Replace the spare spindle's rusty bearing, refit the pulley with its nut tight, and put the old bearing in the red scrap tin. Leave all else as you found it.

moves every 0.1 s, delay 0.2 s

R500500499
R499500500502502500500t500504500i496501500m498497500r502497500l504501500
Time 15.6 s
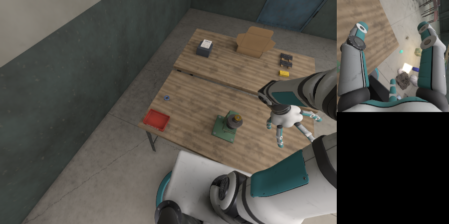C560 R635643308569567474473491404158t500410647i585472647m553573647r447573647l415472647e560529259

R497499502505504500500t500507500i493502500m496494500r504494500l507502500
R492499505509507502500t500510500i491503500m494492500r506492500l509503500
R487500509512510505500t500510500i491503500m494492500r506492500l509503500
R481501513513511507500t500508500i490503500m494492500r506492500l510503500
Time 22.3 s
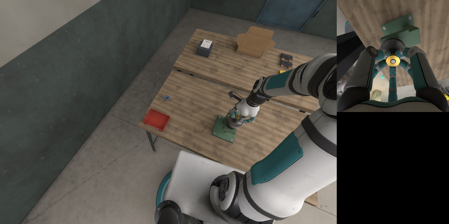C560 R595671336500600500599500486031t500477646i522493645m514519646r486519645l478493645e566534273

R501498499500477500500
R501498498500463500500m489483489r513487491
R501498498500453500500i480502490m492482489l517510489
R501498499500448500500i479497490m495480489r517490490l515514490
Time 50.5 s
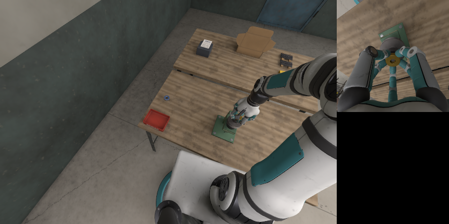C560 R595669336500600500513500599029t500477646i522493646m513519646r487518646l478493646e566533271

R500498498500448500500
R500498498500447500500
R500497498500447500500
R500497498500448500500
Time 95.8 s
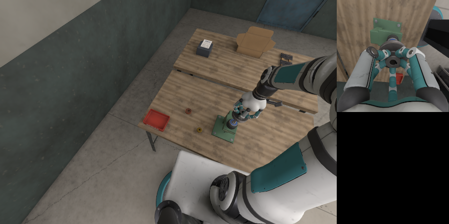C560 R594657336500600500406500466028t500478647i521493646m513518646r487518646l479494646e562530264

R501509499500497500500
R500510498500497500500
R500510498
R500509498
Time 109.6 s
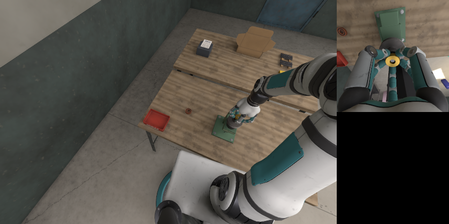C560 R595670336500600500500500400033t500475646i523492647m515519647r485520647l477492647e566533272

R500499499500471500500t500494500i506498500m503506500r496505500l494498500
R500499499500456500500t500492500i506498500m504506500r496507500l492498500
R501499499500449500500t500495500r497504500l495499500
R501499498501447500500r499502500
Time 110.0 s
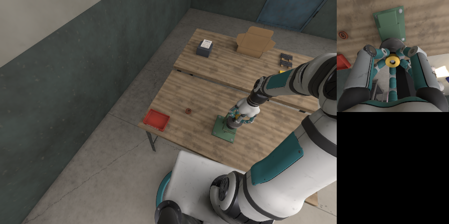C560 R595670336500600499517499401041t500471646i527492647m517522647r483523646l473491647e566534273

R500499498501446500500
R500499499500446500500
R500499499500447500500
R501499499500447500500
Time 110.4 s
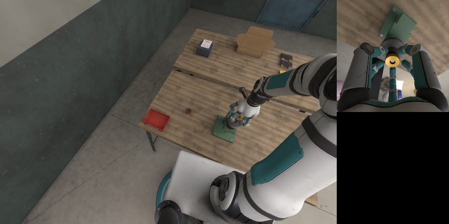C560 R595670336500600500576500435048t500468646i530490647m519525647r481526646l469490647e566533272

R501499498500447500500
R500499499500447500500
R500499499500446500500
R500499499500446500500
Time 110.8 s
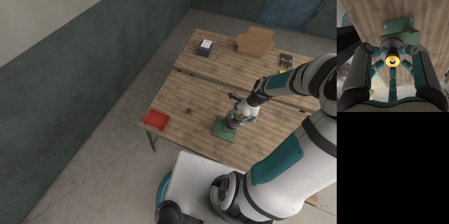C560 R595670336500600500600500508048t500468646i530490647m519526647r481526646l469490647e566533272

R501499498500447500500
R501499498500447500500
R500499499500447500500
R500499499500446500500
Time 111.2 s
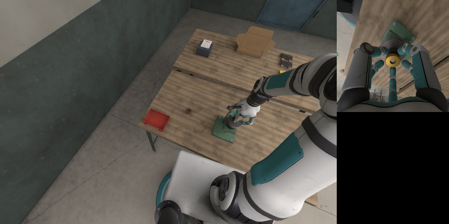C560 R595670336500600500556500583048t500468646i530490647m519526647r481526646l469490647e566533272

R500499499500446500500
R500499499500447500500
R500499499500447500500
R501499499500446500500
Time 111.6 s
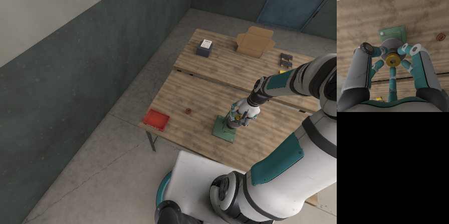C560 R595670336500600500490500599048t500468646i530490647m519526647r481526646l469490647e566533272

R501499499500446500500
R500500499500447500500
R500500499500447500500
R500499499500447500500
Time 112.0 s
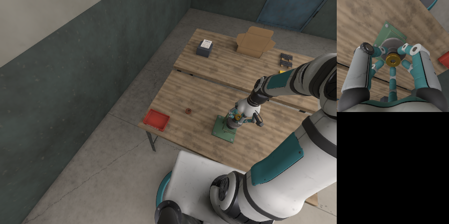C560 R595670336500600500422500562048t500468646i530490647m519526647r481526646l469490647e566533272

R501499498500447500500
R501499498500446500500
R500499499500446500500
R500499499501453500500t500502501i497501500m498497500r501498501l503501500
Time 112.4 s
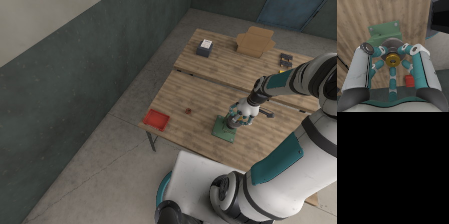C560 R595670336500600499401500488048t500468646i530490647m519526647r481526646l469490647e566533272

R500499499501465500500t500506501i493502500m495494500r503495501l507502500
R501499498500478500500t500509500i490503500m494492500r505493500l510503500
R501499499500490500500t500508500i495502500m496495500r507491500
Rt500506500i494502500m496495500r504495500l506502500
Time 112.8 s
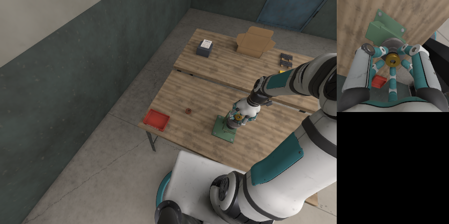C560 R595670336500600500430500429044t500470647i528491647m517523647r482524647l472491647e566533272

Rt500502499i496501498m497497498r502497498l504501498
R500500498t500507496i489503494m493490494r506492494l510504494
R500500498500504500500t500512493i483505490m489485490r510486490l517506490
R500499499500513500500t500509495i487504493m492489493r508489493l514505493
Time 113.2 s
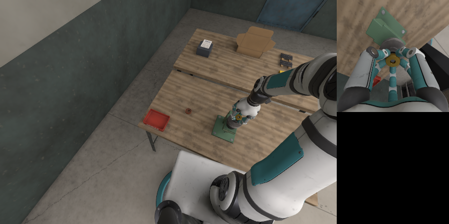C560 R595670336500600500437500423033t500476648i522493648m514519648r485520648l477492648e566533272

R500499499500526500500i488504494
R500498499500540500500m491490493l514503493
R500498499500549500500i488505494
R501499499500553500500t500510495i486506493m489489492r508488493l515504492
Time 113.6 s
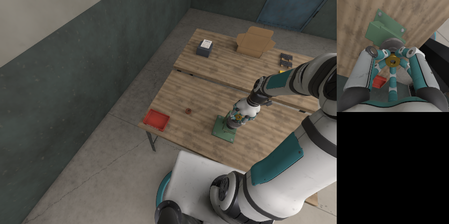C560 R595670336500600500423500437031t500477646i521493646m514518647r486519646l478493647e566533272

R501499499500554500500t500512494i484506491m488487491r510486491l517505491
R501498499500554500500t500512494i483506490m487486490r510485490l519505490
R501498499500554500500
R501498499501553500500r510485491
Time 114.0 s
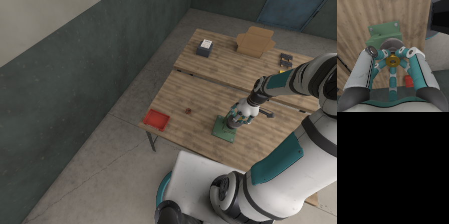C560 R595670336500600499400500507030t500477646i521493646m514518646r486519646l478493646e566534273

R501498499501553500500
R501498499500554500500
R501498499500554500500
R501498499500553500500
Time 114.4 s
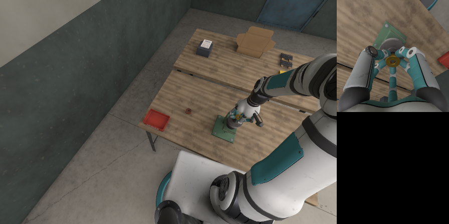C560 R595670336499600500435499576030t500477646i521493646m514518646r486519646l478493646e566533272

R501498499500553500500
R501498499500554500500
R501498499500554500500
R501498499500553500500
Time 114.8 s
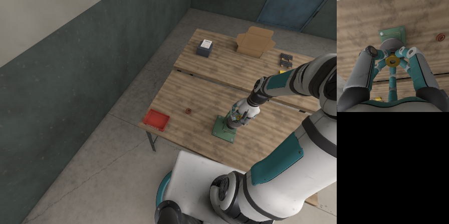C560 R595670336500600500509500600030t500477646i521493646m514518646r486519646l478493646e566533272

R501498498500553500500
R501498498500554500500
R501498498500554500500i483506491m487486490l518504491
R501498498500553500500
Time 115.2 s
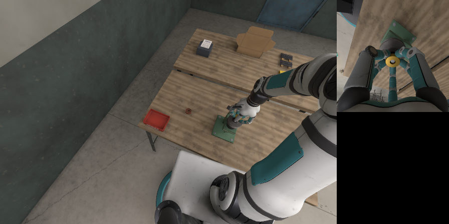C560 R595670336500600500583500555030t500477646i521493646m514518646r486519646l478493646e566533272

R501498498500553500500
R501498498500554500500
R501498498500554500500
R501498498500553500500
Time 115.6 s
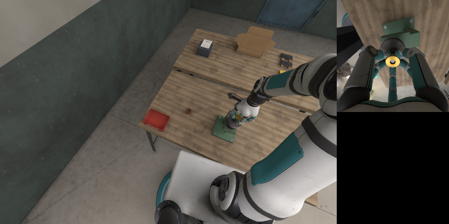C560 R595670336500600500599500489030t500477646i521493646m514518646r486519646l478492646e566533272

R501498498500553500500
R501498498500554500500t500508496i488504494m491491494r507491494l512503494
R500498498500554500500t500502499i497501499m498498499r502498499l503501499
R500498498500551500500t500499500i501500500m501500500r500501500l499500500
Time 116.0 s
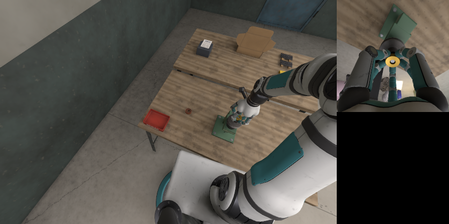C560 R595671336500600500562500421030t500477646i521493646m513518646r486519646l478492647e566533272

R500498498500539500500m500501500
R500499499500524500500i501500500m500501500r499500500
R500499499500503500500t500499500r499501500l500499500
R501499499500483500500t500496499i503499499m502503499r498503499l497498499
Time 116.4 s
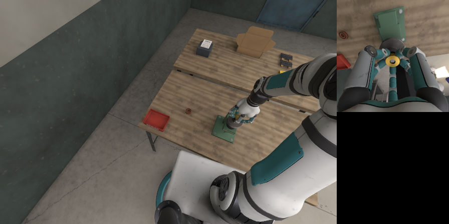C560 R595670336500600500495500400034t500475647i523492647m515519647r485520647l476492647e566533272

R501500499500464500500t500492500i508498499m504507499r496505500l493497499
R500500499500452500500t500494500i507498500r497505500
R500499499500448500500m502504500l496499500
R500499498500447500500
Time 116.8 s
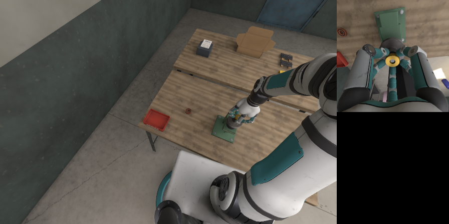C560 R595670336500600500515500401040t500471646i526492646m516522646r483522646l474491646e566533272

R501499498500446500500
R501499499500446500500
R501499499500447500500
R500499499500447500500
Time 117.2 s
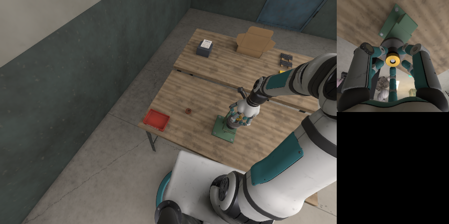C560 R595670336500600500581499441048t500468646i530490646m519526646r481526646l470490646e566533272

R500499498500447500500
R500499498500447501500
R500499499500447501500
R501500499500446500500
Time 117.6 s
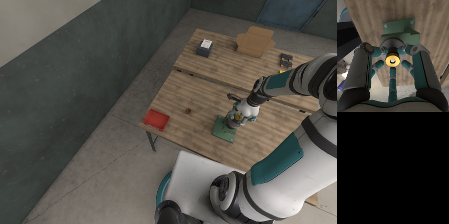C560 R595670336501600500597499525048t500468646i530490646m519526646r481526646l470490646e566533272

R501500499500446500500
R500499499500447500500
R500499499500447500500
R500499499500446500500
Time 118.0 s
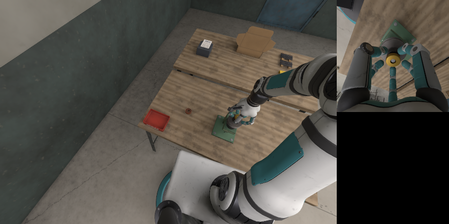C560 R595670336500600500549500587048t500468646i530490646m519526646r481526646l470490646e566533272

R500499499500446500500
R500499499500447500500
R501499498500447500500
R501499498500447500500
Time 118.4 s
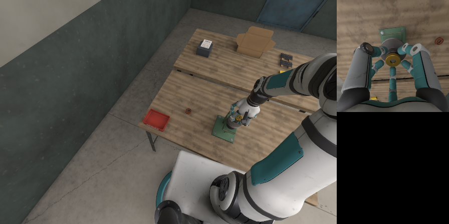C560 R595670336500600500482500598048t500468646i530490646m519526646r481526646l470490646e566533272

R500499499500447500500
R500499499500446500500
R500500499500446500500
R501500499500447501500
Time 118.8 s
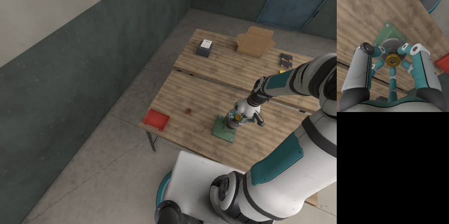C560 R595670336500600500418500557048t500468646i530490646m519526646r481526646l470490646e566533272

R501499499500447501500
R500499498500447500500
R500499498501447500500i499500500
R500499499501457500500t500504500i496501500m498497500r502497500l503501500
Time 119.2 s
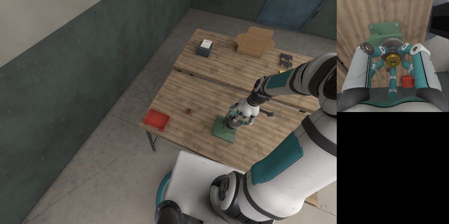C560 R595670336499600499402499481048t500468646i530490646m519526646r481526646l470490646e566534273

R501499499500470500500t500507500i493502500m496495500r504494500l507503500
R500499499500483500500t500510500i490503500m494492500r506492500l509504500
Rt500506500i495502500m497495500r503496500l506502500
Rt500504498i493502497m496495497r504495497l506502497
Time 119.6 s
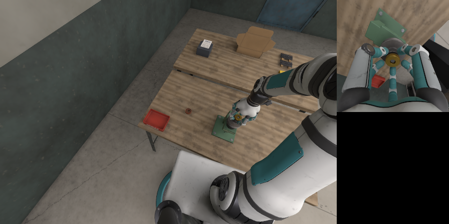C560 R595670336500600499432500426042t500471646i527491647m517524646r483523646l472491646e566534273

Rt500507496i488504493m493491494r507490494l511503494
Rt500511494i483506490m490486491r510486491l516505491
R501499499500508500500m491487492
R501498499500517500500
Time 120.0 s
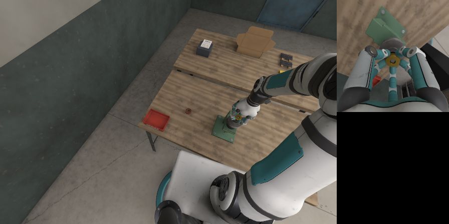C560 R595670336500600500437500423031t500477646i522493646m514519645r486519646l477493646e566534273

R501498499500532500500i485506492
R501498499500545500500
R500498498500552500500
R500498499500553500500
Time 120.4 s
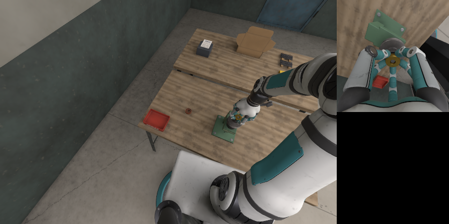C560 R595671336500600499419499442030t500477645i521492646m513519645r487519646l477493645e566534273

R501498499500553500500
R501498499500554500500
R501498499500554499500
R501498499500553500500
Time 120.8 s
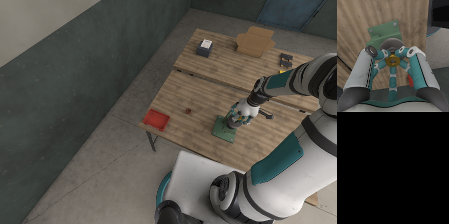C560 R595671336499600500403499525030t500477645i521492646m514519645r487519646l478493645e566534273

R501498499500553500500
R501498499500554500500
R501498499500554500500
R501498499500553500500r507486492
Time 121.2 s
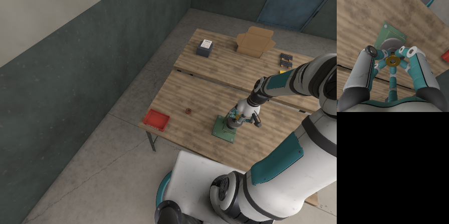C560 R595671336499600500442500581030t500477645i521492646m514519645r487519645l478493645e566534273

R501498499500553500500
R501498499500554500500
R501498498500554500500
R501498498500553500500
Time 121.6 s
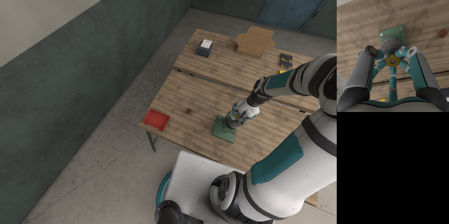C560 R595671336500600500517500599030t500477645i522492646m514519645r487518645l478493645e566534273

R501498498500553500500
R501498498500554500500i485508491l515504492
R501498499500554500500
R501498499500553500500
